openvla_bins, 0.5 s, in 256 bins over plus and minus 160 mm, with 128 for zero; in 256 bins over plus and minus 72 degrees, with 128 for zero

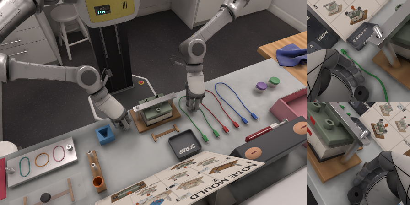R -137 79 806, -1 59 81, 77 52 -37, 38, tips 14 23 134, 26 77 136, 7 77 135, -11 45 66. L 157 2 866, -1 59 81, -18 -80 58, 40, tips 14 -22 134, 26 -78 136, 7 -78 135, -11 -43 67. Base. Camera 716, 1 -59 -81

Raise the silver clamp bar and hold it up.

128 105 95 128 128 128 95 128 128 128 128 129 128 128 129 128 128 127 129 128 98 87 128 128 128 70 128 123 127 127 131 128 128 131 127 128 128 129 128 128 128
